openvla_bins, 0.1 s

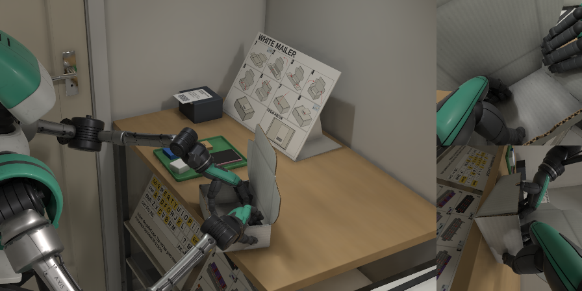R 88 228 1623, 62 50 60, -22 -62 75, 14, tips 17 46 123, 21 76 125, 4 74 125, -12 73 121, -27 81 110. L 29 175 1753, 6 97 22, -99 8 -8, 63, tips 18 -9 124, 21 -87 125, 4 -87 125, -12 -90 121, -27 -89 109. Base. Camera 1834, 2 -88 -48

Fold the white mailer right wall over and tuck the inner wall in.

128 129 128 136 128 130 1 128 128 128 128 128 128 128 128 128 128 128 128 128 128 128 128 128 128 128 128 128 174 128 128 128 128 128 128 128 128 128 128 128 128 128 128 128 128 128 128
